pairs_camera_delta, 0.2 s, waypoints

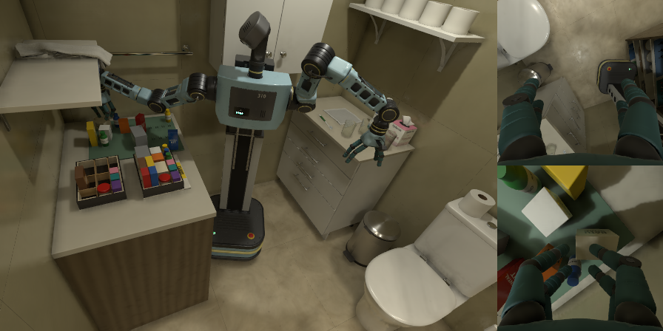R -743 -262 1360, -13 76 64, -92 -33 21, 27, tips 19 -22 132, 19 21 132, -19 20 132, -19 -20 132. L 465 -26 1072, -13 76 64, -99 -10 -8, 112, tips 19 66 131, 19 -66 131, -19 -66 131, -19 66 131. Base. Camera 863, 13 -76 -64

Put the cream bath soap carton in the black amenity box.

R: position x=-18 y=-5 z=-1 rotation rx=+0.0 ry=+0.4 rz=+0.3 grip=+55 thumb thumb_x=+0 thumb_y=-28 thumb_z=-1 index index_x=+0 index_y=+30 index_z=+0 middle middle_x=+0 middle_y=+30 middle_z=-1 ring ring_x=+0 ring_y=-30 ring_z=+0 | L: position x=+0 y=+0 z=+0
